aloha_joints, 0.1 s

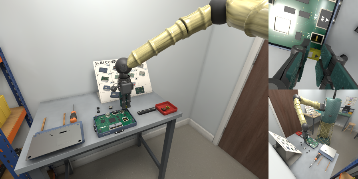R joints 115 45 40 99 105 58 -23, 760 -336 70, -1 -1 -100, 90 -44 0, 21. Torso joints 665. Base. Camera 329 110 472, 57 -70 -44, -77 -63 1
[2.012, 0.792, 0.698, 1.720, 1.836, 1.013, -0.405, 0.19, 0.665, 0.000, 0.000, 0.000]

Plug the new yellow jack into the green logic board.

[2.009, 0.795, 0.700, 1.719, 1.838, 1.012, -0.423, 0.00, 0.665, 0.000, 0.000, 0.000]
